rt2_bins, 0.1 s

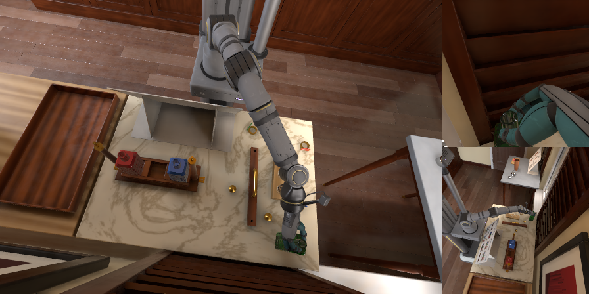R 693 332 150, 43 63 -64, 82 -57 0, 20, tips 13 21 105, 18 54 105, 4 54 105. Base. Camera 705 44 802, -39 2 -92, -13 99 8

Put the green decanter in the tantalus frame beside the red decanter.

0 128 128 132 128 128 128 239 128 128 128 128 128 128 128 128 128 128 128 128
